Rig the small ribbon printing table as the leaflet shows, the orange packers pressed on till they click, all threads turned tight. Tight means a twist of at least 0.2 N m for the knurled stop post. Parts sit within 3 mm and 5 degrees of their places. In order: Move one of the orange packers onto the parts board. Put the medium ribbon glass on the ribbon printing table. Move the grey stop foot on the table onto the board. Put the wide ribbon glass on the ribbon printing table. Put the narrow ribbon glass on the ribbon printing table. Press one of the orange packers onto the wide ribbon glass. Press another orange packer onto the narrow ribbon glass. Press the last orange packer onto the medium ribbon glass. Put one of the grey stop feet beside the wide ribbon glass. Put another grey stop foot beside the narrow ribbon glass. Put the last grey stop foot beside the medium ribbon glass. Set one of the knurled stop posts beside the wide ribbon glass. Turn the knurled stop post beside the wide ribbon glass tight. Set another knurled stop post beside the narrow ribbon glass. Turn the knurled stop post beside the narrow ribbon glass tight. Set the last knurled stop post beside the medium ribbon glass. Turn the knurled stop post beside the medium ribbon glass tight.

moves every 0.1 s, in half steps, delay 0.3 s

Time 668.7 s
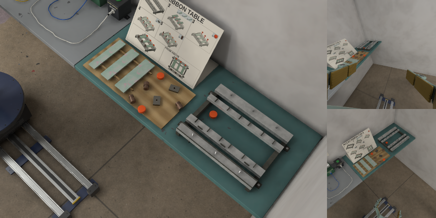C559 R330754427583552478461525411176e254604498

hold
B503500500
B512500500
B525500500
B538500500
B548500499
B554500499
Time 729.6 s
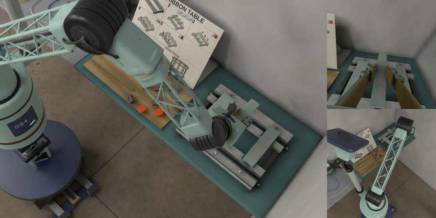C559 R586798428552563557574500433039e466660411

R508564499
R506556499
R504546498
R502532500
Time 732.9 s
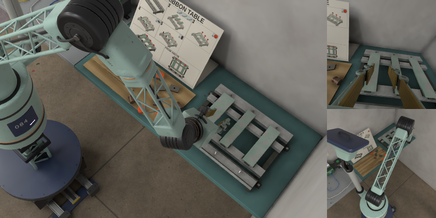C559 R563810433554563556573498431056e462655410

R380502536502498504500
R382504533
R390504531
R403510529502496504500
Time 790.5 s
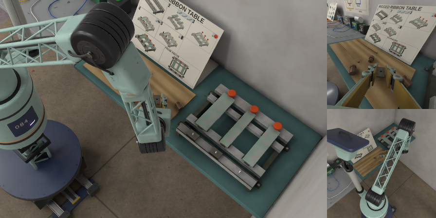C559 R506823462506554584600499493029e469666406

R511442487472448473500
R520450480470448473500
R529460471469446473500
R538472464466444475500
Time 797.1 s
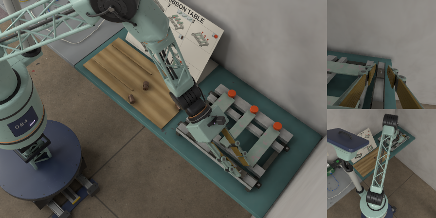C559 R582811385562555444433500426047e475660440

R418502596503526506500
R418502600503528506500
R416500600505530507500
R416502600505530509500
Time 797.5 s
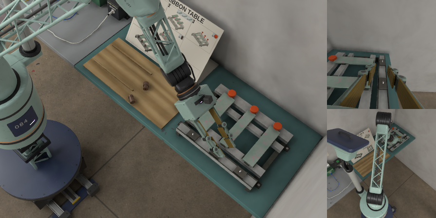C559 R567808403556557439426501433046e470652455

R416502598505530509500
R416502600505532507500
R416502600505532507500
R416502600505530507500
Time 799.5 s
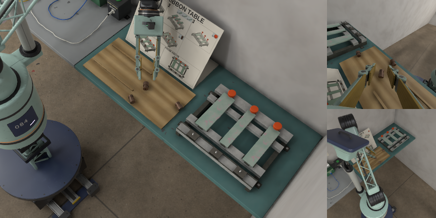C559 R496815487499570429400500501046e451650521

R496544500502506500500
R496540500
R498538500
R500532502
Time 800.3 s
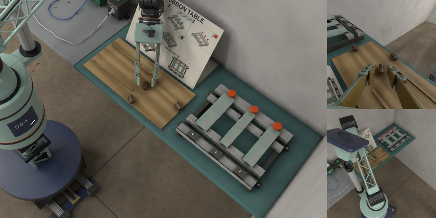C559 R495827487496571430400499505046e458658523

R502500500500500500465
hold
R500500500
hold
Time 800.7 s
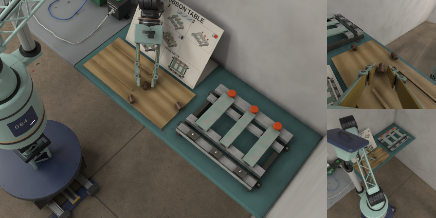C559 R495828487496571430400500505046e458658523

hold
hold
hold
hold
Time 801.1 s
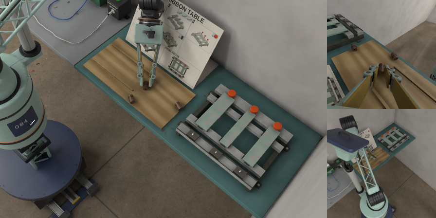C559 R495828487496571430400500505024e458658523

R500472500
R500442498502500498500
R503420494514506497500
R507418487526514499500
R519430466534520499500
R531448447540522498500
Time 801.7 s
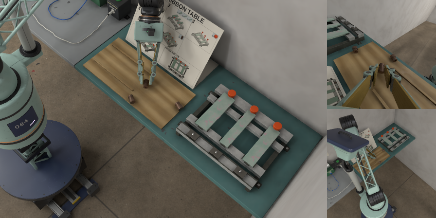C559 R495822487497572430400500505024e455654521

R538468435541522496500
R540484436541520492500
R540494438539518490500
R538498435537518488500
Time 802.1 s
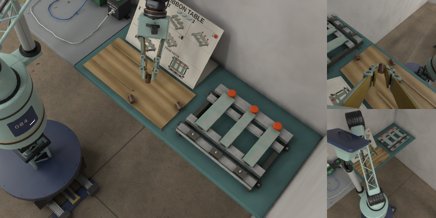C559 R498807481491586449401500517024e446636499

R538498437538520484500
R538500439538520484500
R538500441536520483500
R536500443536520483500
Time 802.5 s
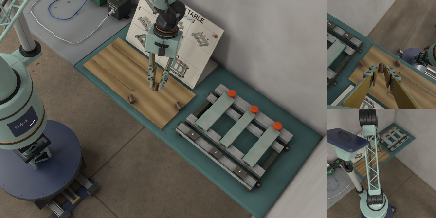C559 R507805467491597477405498530024e444629475

R534500445534518481500
R534500445532518481500
R531500447530518481500
R531500449528516481500
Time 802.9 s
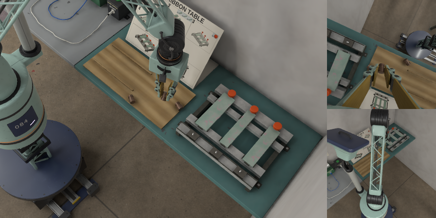C559 R515805455500600504410498544024e442627455

R533500447528516479500
R536502445528518479500
R536502441530518477500
R540502438531518475500
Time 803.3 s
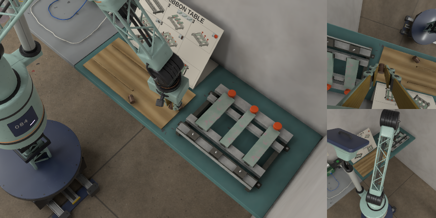C559 R522805444515596525416499554024e442628438

R545502430529520473500
R548506424529520473500
R543512430525518474500
R531526449516514479500
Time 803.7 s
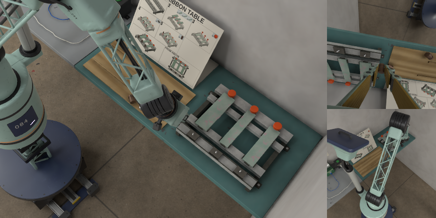C559 R530805432532586541423498564024e443633421

R516530475507508487500
R507518493503504494500
hold
hold
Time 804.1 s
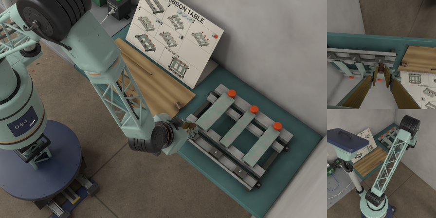C559 R538808417550571549431498572024e447644403

hold
hold
hold
R500504500
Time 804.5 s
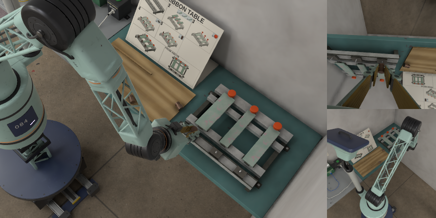C559 R539810416553569549432499574024e448646401

R500508500
R500510500
R498510500
R498510500
R500508500
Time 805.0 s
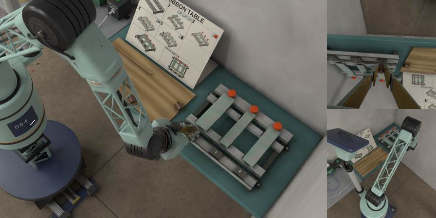C559 R539811417553570549432499574024e449647401

hold
R500500500
hold
hold
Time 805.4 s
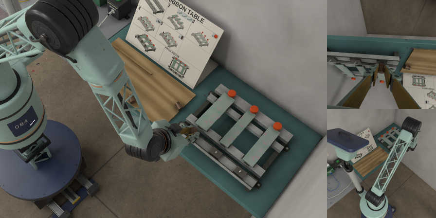C559 R539813416553569549432500574024e450648400

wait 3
R498500502500500500510
R498500502498500500505
hold
hold
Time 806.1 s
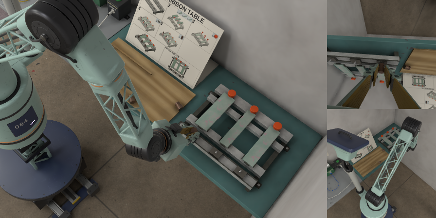C559 R539813416553569549432500574024e450648401

hold
hold
R498502498
R493508489
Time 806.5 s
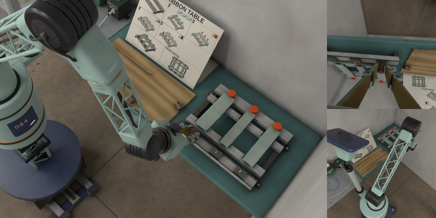C559 R539813417553570548432500574029e450647401

R489510487
hold
hold
hold
hold
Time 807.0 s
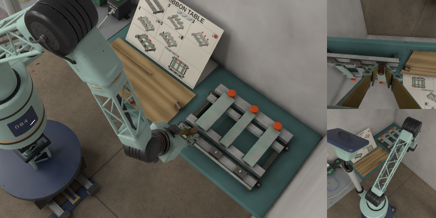C559 R538814415553570548432500574029e450648399

R505500494
R511500493
R523500508
R538500524500502500500
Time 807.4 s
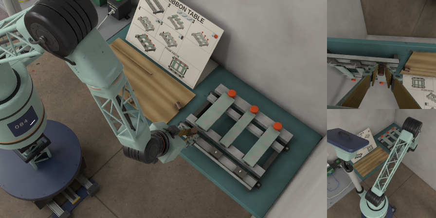C559 R538814415553570548432500574029e450648399

R547500533
R541500532
R521500528
R496500520
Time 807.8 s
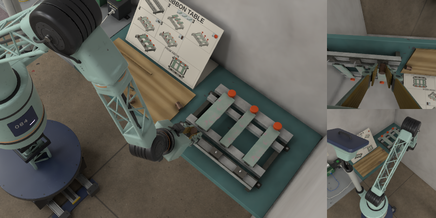C559 R542814418552570549432499573031e452649401

R472500499
R462500476
R455500465
R459500468
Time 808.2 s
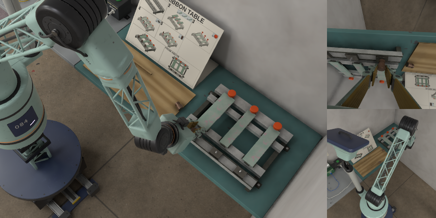C559 R545814423553570548433500574030e454649406

R481500472
R504500480
R528500503
R538500524
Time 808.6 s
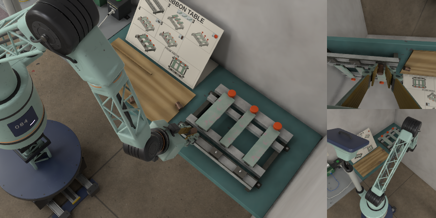C559 R537814416554569548433501574030e450648400

R547500533
R541500532
R519500528
R496500520
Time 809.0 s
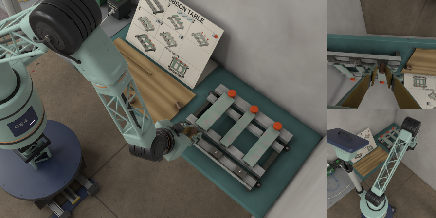C559 R542814418552570549432499573031e452649401

R474500499
R464500476
R453500465
R457500468
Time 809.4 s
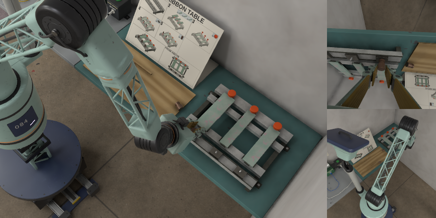C559 R545814423553570548433500574030e454649406

R481500472
R506500480
R528500501
R538502524
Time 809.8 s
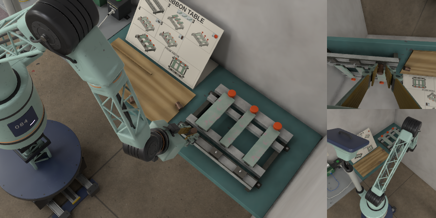C559 R537814416554569548433501574030e450648400

R547502533
R541500532
R519500528
R496500522
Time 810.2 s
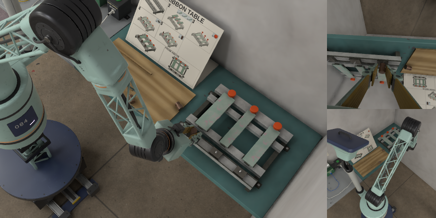C559 R542814418552570549432499573030e452649401

R474498499
R464498476
R455500465
R457500468
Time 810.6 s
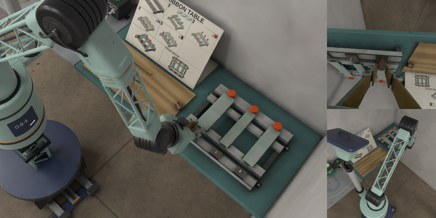C559 R545814423553570548433500574031e454649406

R479500472
R504500480
R528500501
R538500524
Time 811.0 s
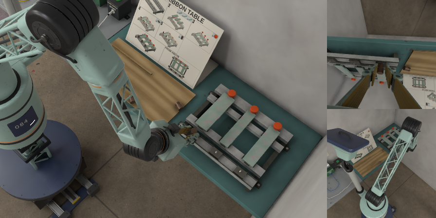C559 R537814416554569548433501574030e450648400

R547500533
R541500532
R519500528
R496500520
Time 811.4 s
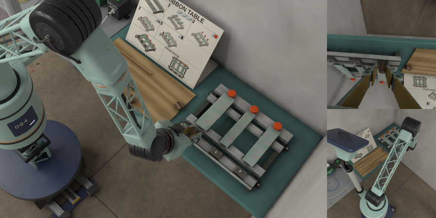C559 R542814418552570549432499573031e452649401

R474498499
R462500476
R455500467
R459500468
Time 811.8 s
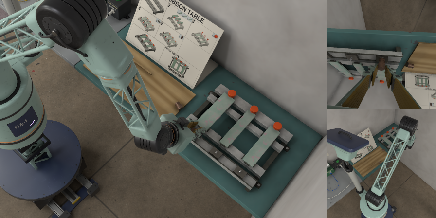C559 R545814423553570548433500574030e454649406

R481500472
R504500480
R526500501
R538500522
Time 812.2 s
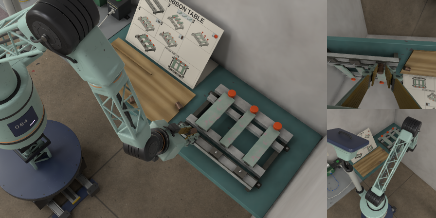C559 R538814416554569548433501574030e450648400

R547500533
R545502535
R525500533
R500500524
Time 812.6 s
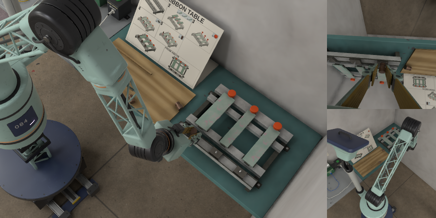C559 R542814418552570549432499573031e451649401

R476500500
R462500476
R453500465
R453500467
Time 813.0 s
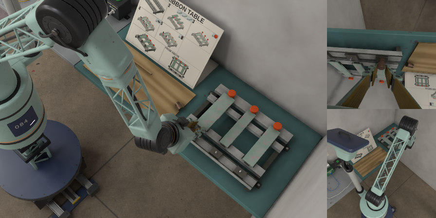C559 R545814423553570548432500574030e454649406

R466500479
hold
hold
R502496500494484503513
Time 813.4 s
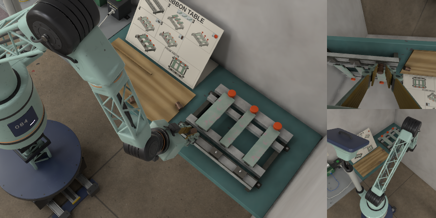C559 R538814416554569548433501574030e450648401

R510492497486470503500
R512490497478460500500
R510492499474454499500
R508494501472450501500
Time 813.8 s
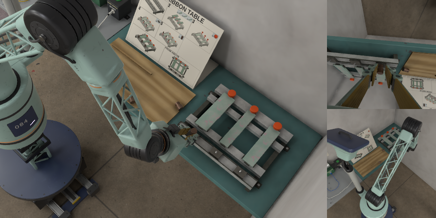C559 R538814415550571549428502570030e449648400

R510496501470450501500
R510494503470450499500
R508494505470450499500
R508496505468450501500
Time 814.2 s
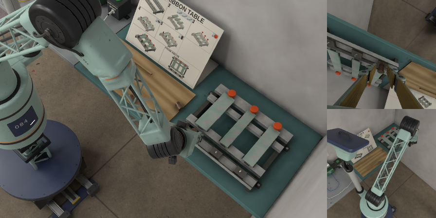C559 R540812415533580549409513539044e451647404

R507498507468448501500
R507498509468448501500
R505500509468450501500
R503500508468450499500
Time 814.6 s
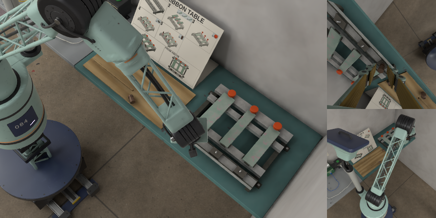C559 R541811416517590540402518499044e455647412

R503500508468448499500
R503500510468448501500
R501502512468450501500
R499504510472458501500
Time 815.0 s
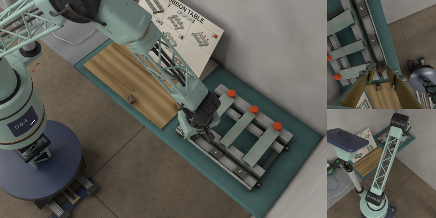C559 R542811417505597523410515459044e458646422

R497504508478466500500
R500504504486480501500
hold
R500500500
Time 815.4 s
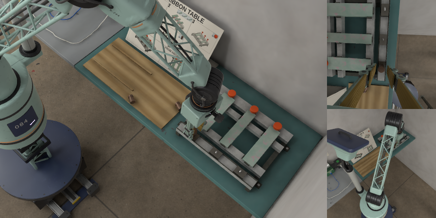C559 R543811419501600504429503429044e460645433

hold
R500500502500500500467
R500500500500502500500
R498500500500510500500
